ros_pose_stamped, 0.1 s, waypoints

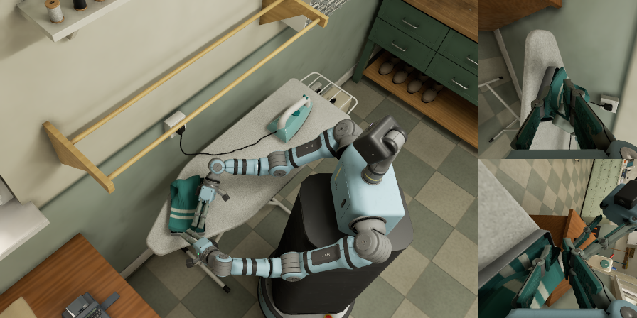R 574 -28 942, 29 76 -59, 21 55 81, 18. L 613 42 958, 52 -67 -53, 29 -45 85, 21. Camera 568 733 2571, -8 -54 -84, -100 4 7
right_pose: {position: {x: 0.5739, y: -0.0277, z: 0.9415}, orientation: {x: 0.160, y: 0.877, z: 0.446, w: 0.083}}
right_gripper: {position: 0.0182}
left_pose: {position: {x: 0.6129, y: 0.0417, z: 0.9582}, orientation: {x: 0.834, y: 0.264, z: 0.166, w: 0.455}}
left_gripper: {position: 0.0205}

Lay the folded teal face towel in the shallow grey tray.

right_pose: {position: {x: 0.5618, y: -0.0262, z: 0.9439}, orientation: {x: 0.161, y: 0.875, z: 0.449, w: 0.085}}
left_pose: {position: {x: 0.6131, y: 0.0412, z: 0.9580}, orientation: {x: 0.835, y: 0.265, z: 0.164, w: 0.454}}
